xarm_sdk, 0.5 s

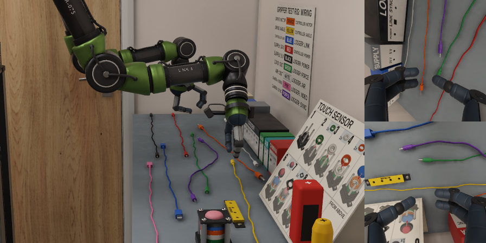R 575 -279 111, 0 0 -100, 12 99 0, 33, tips 0 -26 129, 12 25 130, -12 25 130. L 580 283 110, 49 6 -87, -86 -7 -50, 23, tips 0 21 129, 12 -19 131, -12 -19 131. Base. Camera 202 -1589 527, 17 96 -23, 99 -17 1
right.set_servo_cartesian([574.7, -279.4, 110.7, 179.8, -0.1, 172.9])
right.set_gripper_position(225)
right.move_thumb(0.0, -25.6, 129.4)
right.move_index(11.5, 24.8, 130.5)
right.move_middle(-11.5, 24.8, 130.5)
left.set_servo_cartesian([580.3, 283.4, 109.7, -150.1, 0.9, -84.6])
left.set_gripper_position(155)
left.move_thumb(0.0, 20.7, 129.4)
left.move_index(11.5, -19.3, 130.6)
left.move_middle(-11.5, -19.3, 130.6)
base.move(0.0, 0.0, 0.0)

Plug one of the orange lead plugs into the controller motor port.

right.set_servo_cartesian([574.5, -279.4, 110.8, 179.8, -0.1, 172.9])
right.set_gripper_position(227)
right.move_thumb(0.0, -25.8, 129.5)
right.move_index(11.5, 25.0, 130.6)
right.move_middle(-11.5, 25.0, 130.6)
left.set_servo_cartesian([580.0, 283.5, 109.7, -150.1, 1.0, -84.6])
left.set_gripper_position(154)
left.move_thumb(0.0, 20.7, 129.8)
left.move_index(11.5, -19.4, 130.2)
left.move_middle(-11.5, -19.4, 130.2)
base.move(33.1, 119.7, -1.2)
